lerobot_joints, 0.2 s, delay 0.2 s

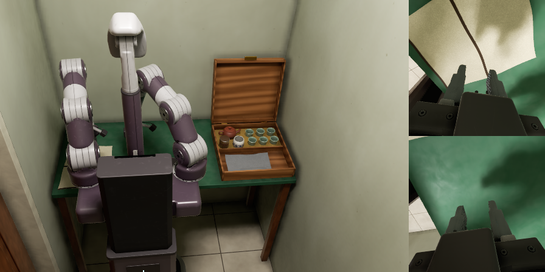R joints -34 34 25 96 0 24 -56, 380 27 112, -1 0 -100, 100 0 -1, 40. L joints 8 30 24 113 1 13 43, 384 232 110, 0 -1 -100, 79 -61 1, 37. Torso joints 734. Base. Camera -944 -53 1350, 74 -13 -66, -13 -99 6
{"right_j1.pos": -34.0, "right_j2.pos": 34.3, "right_j3.pos": 25.2, "right_j4.pos": 96.4, "right_j5.pos": 0.1, "right_j6.pos": 24.4, "right_j7.pos": -56.1, "right_grip.pos": 42, "left_j1.pos": 7.7, "left_j2.pos": 30.0, "left_j3.pos": 23.9, "left_j4.pos": 112.9, "left_j5.pos": 1.4, "left_j6.pos": 12.8, "left_j7.pos": 43.5, "left_grip.pos": 40, "t1.pos": 734.0, "forward.pos": 0.0, "left.pos": 0.0, "turn_left.pos": 0.0}

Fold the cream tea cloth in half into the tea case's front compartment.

{"right_j1.pos": -40.0, "right_j2.pos": 39.4, "right_j3.pos": 22.3, "right_j4.pos": 89.2, "right_j5.pos": 0.6, "right_j6.pos": 29.1, "right_j7.pos": -50.6, "right_grip.pos": 42, "left_j1.pos": 14.9, "left_j2.pos": 31.3, "left_j3.pos": 23.2, "left_j4.pos": 110.9, "left_j5.pos": -0.3, "left_j6.pos": 14.3, "left_j7.pos": 53.6, "left_grip.pos": 43, "t1.pos": 734.0, "forward.pos": 0.0, "left.pos": -0.1, "turn_left.pos": 0.0}
